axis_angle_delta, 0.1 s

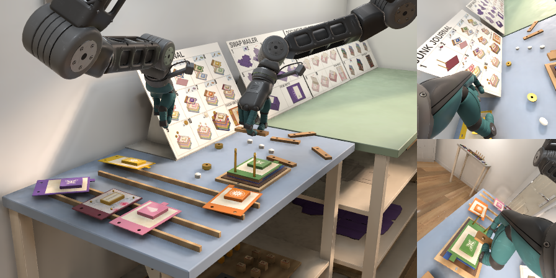R 172 -83 98, 0 0 -100, -29 96 0, 7, tips 18 31 107, 18 62 108, 6 45 63, -10 43 55. L 338 76 111, -8 9 -99, -74 66 11, 33, tips 15 -14 109, 16 -80 109, 6 -44 74, -10 -40 66. Base. Camera -704 787 496, 74 -60 -32, -63 -78 0

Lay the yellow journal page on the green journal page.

right position: -3.3 4.4 1.1; rotation: 0.00 0.00 -1.00 0.5; gripper: 0.0; thumb: 0.0 0.2 -0.2; index: 0.1 -0.5 -0.2; middle: 0.0 0.0 0.0; ring: 0.0 -0.1 0.1
left position: 3.0 2.5 0.4; rotation: 0.11 0.05 -0.99 9.6; gripper: 3.3; thumb: 0.0 0.0 0.0; middle: 0.0 0.0 0.0; ring: 0.0 0.0 0.0
base: 0.0 0.0 0.0
